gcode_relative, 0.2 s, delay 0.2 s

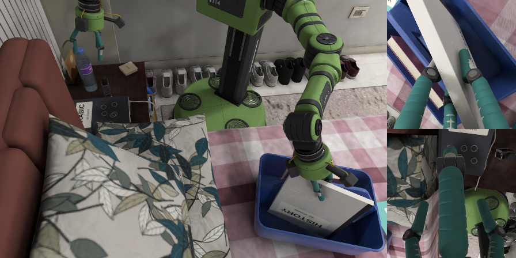R 584 -241 379, 24 -1 -97, -12 -99 -2, 85. L 562 588 330, -6 53 -84, 99 16 3, 22. Camera 1043 480 1016, -51 -32 -80, -58 81 5

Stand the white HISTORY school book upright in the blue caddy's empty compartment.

T1 G91 G1 X0.0 Y-0.1 Z0.0
T2 G91 G1 X0.4 Y-0.4 Z-0.6 A-0.2 B0.1 C0.0 S0.0
